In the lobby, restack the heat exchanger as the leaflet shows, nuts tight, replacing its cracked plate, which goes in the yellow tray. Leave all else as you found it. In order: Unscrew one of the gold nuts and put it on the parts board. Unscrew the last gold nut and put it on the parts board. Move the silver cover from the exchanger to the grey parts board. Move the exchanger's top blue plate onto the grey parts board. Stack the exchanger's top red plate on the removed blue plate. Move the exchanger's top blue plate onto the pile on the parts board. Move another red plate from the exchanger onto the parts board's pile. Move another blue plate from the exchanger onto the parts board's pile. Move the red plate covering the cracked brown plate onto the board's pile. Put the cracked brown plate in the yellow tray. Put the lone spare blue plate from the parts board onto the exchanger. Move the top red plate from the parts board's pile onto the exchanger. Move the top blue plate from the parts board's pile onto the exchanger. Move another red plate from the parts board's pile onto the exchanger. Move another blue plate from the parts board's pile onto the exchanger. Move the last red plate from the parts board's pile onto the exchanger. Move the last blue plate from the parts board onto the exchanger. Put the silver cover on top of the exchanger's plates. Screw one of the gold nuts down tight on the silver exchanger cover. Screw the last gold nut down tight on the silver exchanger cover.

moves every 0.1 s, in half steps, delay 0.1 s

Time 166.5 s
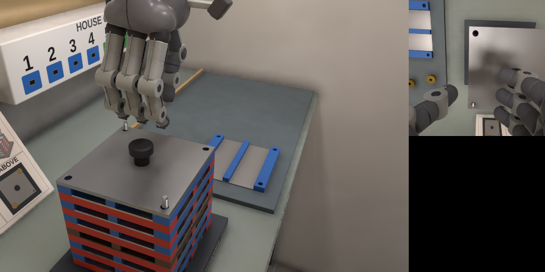C531 R486554364500600500463500407051t500462676i530536678m500536678r470536678e582460370

R502500432
R500498454
R500500472
R501500488
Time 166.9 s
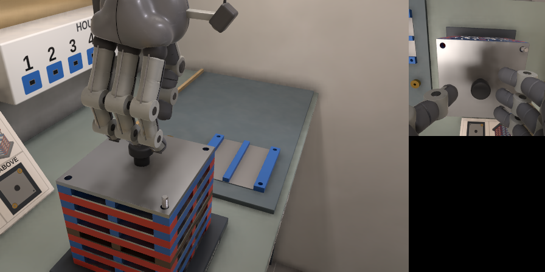C531 R486554353500600501464501407051t500462676i530536678m500536678r470536678e581459367

hold
hold
hold
R496512504
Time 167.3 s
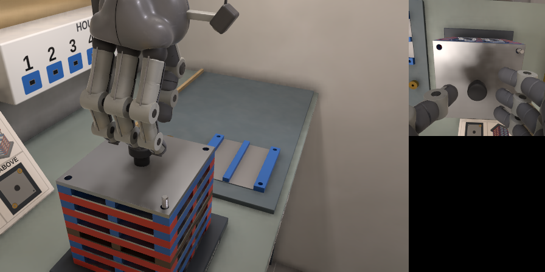C531 R487554353500600500464500407051t500462676i530536678m500536678r470536678e581459367

R491524507500498500500
R491538509
R493546507t500504500i500496500m500497500r500496500
R498542502t500511500i500488500m500489500r500488500
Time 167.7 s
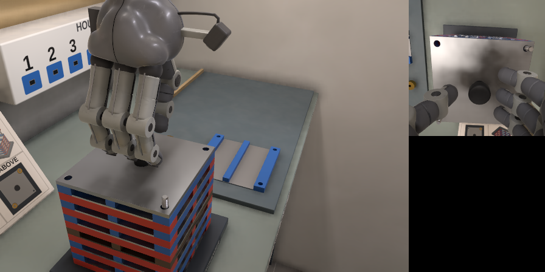C531 R485561354500600500465500406051t500462676i530536678m500536678r470536678e579461369

R500530500t500511500i500488500
R502516500t500511500i500488500m500489500r500488500
Rt500511500i500488500m500501500r500488500
Rt500511500i500488500r500488500
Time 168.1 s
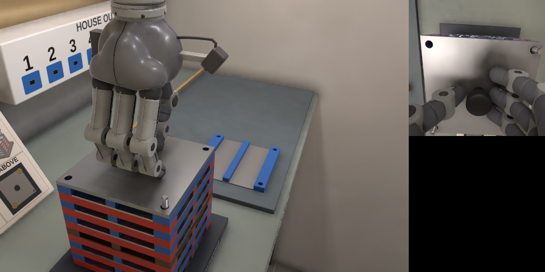C531 R485566354500600500465500406029t500475676i530522678m500526678r470522678e576463370

Rt500504498i500499499m500497499r500499499
Rt500513494i500497498m500486497r500496497
Rt500522488i500492495m500479494r500492495
R500500500t500526487i500488495m500480494r500489495
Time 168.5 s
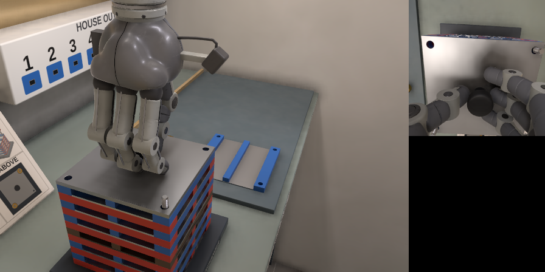C531 R485566354500600500465500406024t500479674i530515676m500527677r470515676e577463370

R500492500496500500500t500527487i500489496m500478494r500489496
R500480498496500502500m500477494r500492498
R500464496498500502500t500525488m500475492
R501450494t500525488i500498500m500473492r500493498
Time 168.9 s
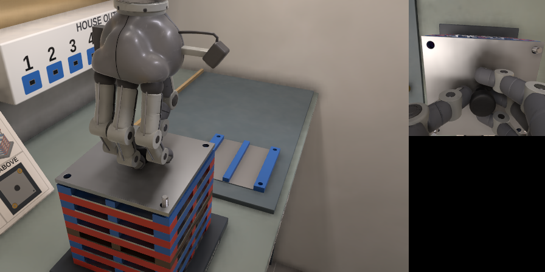C531 R485564355499600498465498406022t500482673i530505672m500528678r470511675e578463371

R498456496m500472491
R498468498
R500482500t500525488i500498500m500470490r500492497
R500490500
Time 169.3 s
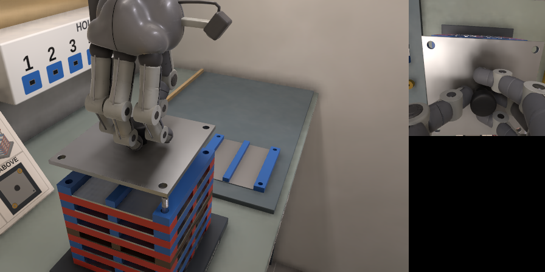C531 R485556354499600498465497406022t500483673i530504672m500529679r470510675e580460369

R500494500
hold
hold
hold
R503496510
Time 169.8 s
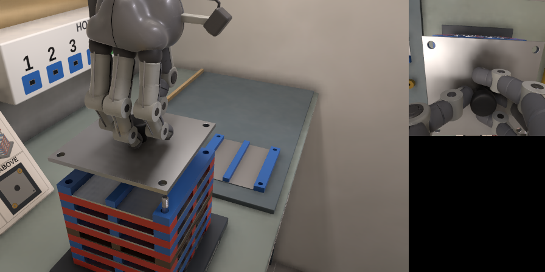C531 R485556354499600498465498406022t500483674i530502672m500529679r470510675e580460368

R504496526
R506498547
R508498565
R509498583e515510531
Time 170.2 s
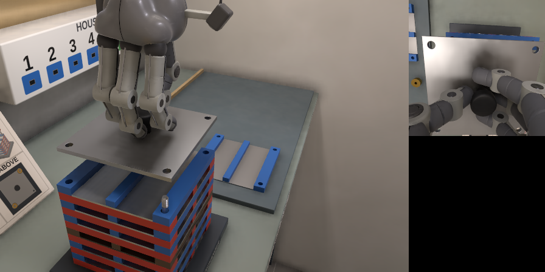C531 R486556364499600498465498406022t500483674i530502672m500529679r470510675e582461371

R512498595
R513498604498500500500
R511496601
R511498599t500524489m500469489
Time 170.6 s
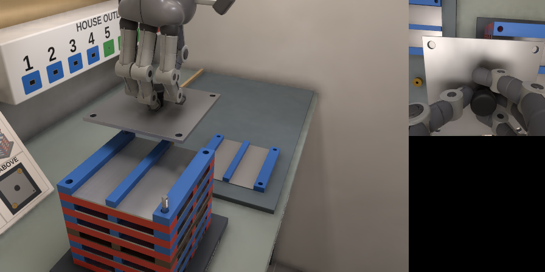C531 R488555383499600497465497406022t500483674i530502672m500529679r470510675e584463377

R511500601
R511506601
R513514600
R512526595
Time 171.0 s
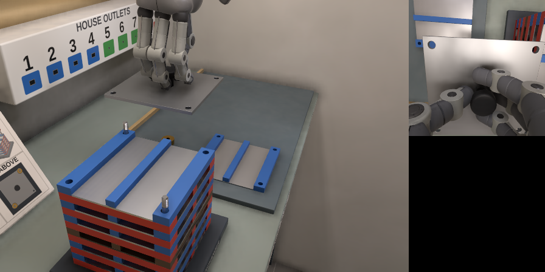C531 R490558408499600496465496406022t500484674i530502672m500529679r470510675e585469386

R510538591
R509550585
R509556579500500502500e496544546
R509560579
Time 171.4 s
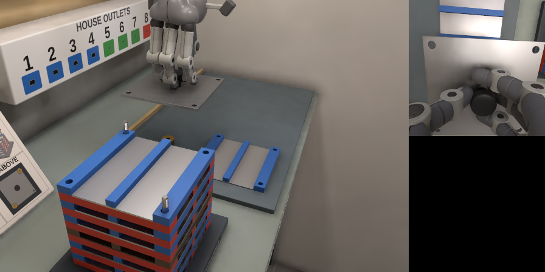C531 R492569427499600496465496406022t500484674i530502672m500529679r470510675e583478396

R509560579
R509562577
R509562577
R509560577
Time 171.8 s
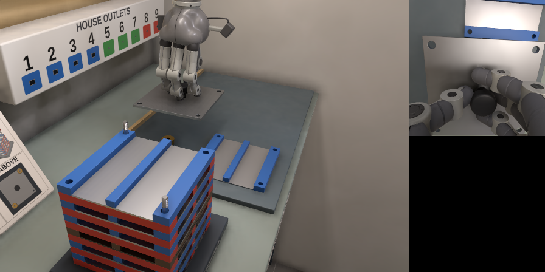C531 R494583445499600496465496406022t500484674i530502672m500529679r470510675e580490404

R509560577
R508560571t500523489m500468488
R507558563
R504550545
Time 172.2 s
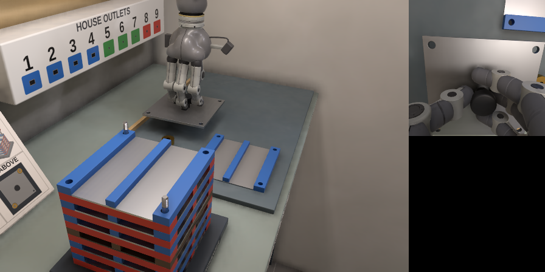C531 R496596460499600496465496406022t500484674i530502672m500529679r470510675e577501409

R502542524
R499528508
R500516502
R500504500
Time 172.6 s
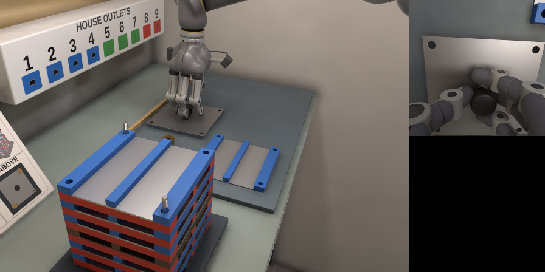C531 R496605465499600496465496406022t500484674i530502672m500529679r470510675e574510411

hold
R500498498
hold
R500500498t500518491i500501500m500474491r500494497
Rt500506499i500517506m500488497r500509503
Rt500468508i500554511m500519503r500539508
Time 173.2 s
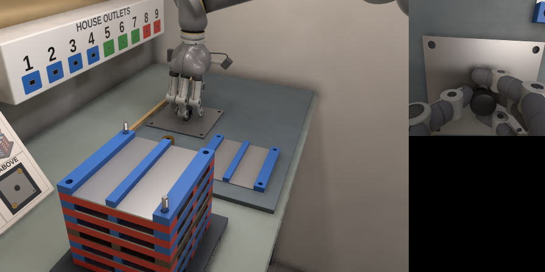C531 R496605465499600496465496406023t500483674i530505673m500529679r470511675e574510411

Rt500421497i500592499m500563496r500581500
Rt500407487i500594484m500575488r500590488
Rt500418478i500566479m500562484r500563484
Rt500456480i500532484r500531486
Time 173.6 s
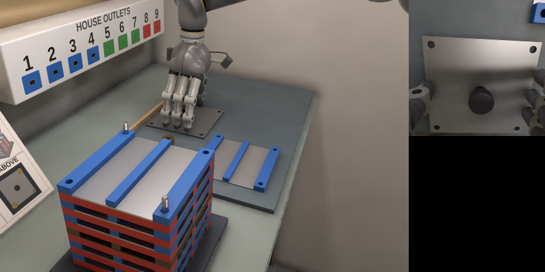C531 R496605464499600496465496406152t500403671i530605669m500598672r470600672e574510411

Rt500477485i500514491m500521488r500517489
R500498500r500513491
Rm500508494
hold
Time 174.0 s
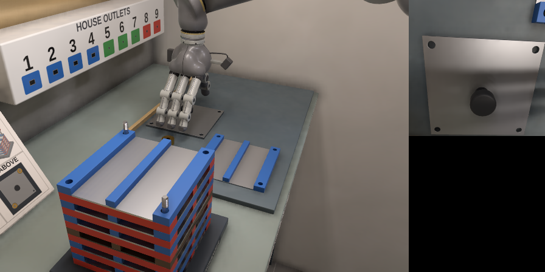C531 R496605465499600496465496406152t500382657i530618661m500618661r470617661e574510411

R500496498
R500486500
R500472498498502500500
R499450492498504500500e506478495
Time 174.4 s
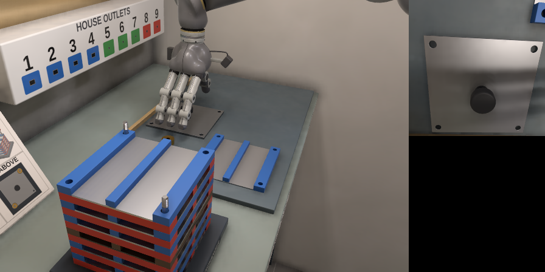C531 R496602465499600496464495407152t500380656i530618660m500618660r470619660e575509411

R498434482500508500500t500508506i500493503m500493503r500493503e511462491
R495430459500516500500t500514511i500487508m500487508r500487508e516444481
R491432439500524500500t500513511i500488508m500487509r500488508e516434473
R489436423500530500500t500510509i500489508m500488509r500489508e517430469
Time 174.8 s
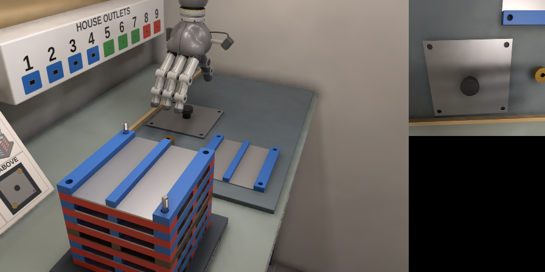C531 R495587456498600496453496412152t500390664i530608667m500608666r470608666e578497407

R489442417498532498500t500509507i500495504m500495504r500494504e515436467
R489446415498532500500i500494504m500494504r500494504
R487446415498532500500i500499501m500498501r500499501
R488444413498534500500t500509505i500495503m500495503r500496503
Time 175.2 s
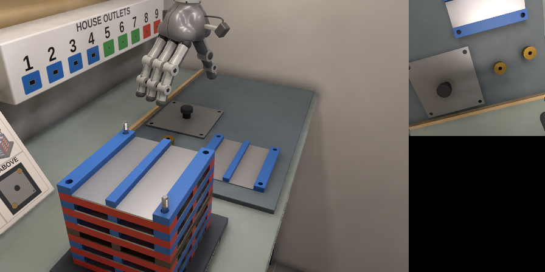C531 R493576440497600497435496424152t500397670i530602671m500601672r470602671e581485401

R487444415498534500500t500501500i500498501m500498501
R487446415498534500500
R488450411498534500500r500499500
R488460407498534500500t500498499
